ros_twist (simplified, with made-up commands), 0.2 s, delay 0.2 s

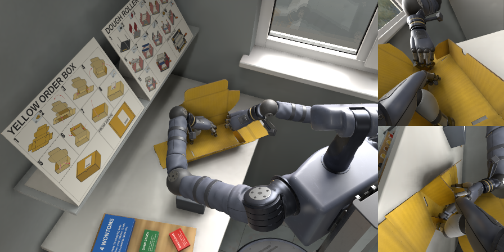R 572 -56 30, 62 -9 -78, 3 100 -9, 0, tips 12 39 124, 20 52 126, 5 51 123, -13 48 122, -27 49 109. L 585 91 16, 2 -4 -100, 14 99 -3, 96, tips 15 8 123, 21 -106 124, 5 -99 126, -13 -107 122, -28 -104 102. Base. Camera -261 660 1286, 56 -33 -76, -51 -86 0

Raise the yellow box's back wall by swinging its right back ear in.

right_twist: {linear: {x: 0.000, y: 0.000, z: 0.000}, angular: {x: 0.00, y: 0.00, z: 0.00}}
right_gripper: {position: 0.000}
right_thumb: {thumb_x: 0.000, thumb_y: 0.000, thumb_z: 0.000}
right_index: {index_x: 0.000, index_y: 0.000, index_z: 0.000}
right_middle: {middle_x: 0.000, middle_y: 0.000, middle_z: 0.000}
right_ring: {ring_x: 0.000, ring_y: 0.000, ring_z: 0.000}
right_little: {little_x: 0.000, little_y: 0.000, little_z: 0.000}
left_twist: {linear: {x: 0.000, y: 0.000, z: 0.000}, angular: {x: 0.00, y: 0.00, z: 0.00}}
left_gripper: {position: 0.096}
left_thumb: {thumb_x: 0.005, thumb_y: -0.001, thumb_z: 0.000}
left_index: {index_x: 0.000, index_y: 0.000, index_z: 0.000}
left_middle: {middle_x: -0.005, middle_y: -0.032, middle_z: -0.012}
left_ring: {ring_x: 0.000, ring_y: 0.000, ring_z: 0.000}
left_little: {little_x: 0.000, little_y: 0.000, little_z: 0.000}
cmd_vel: {linear: {x: 0.000, y: 0.000}, angular: {z: 0.00}}
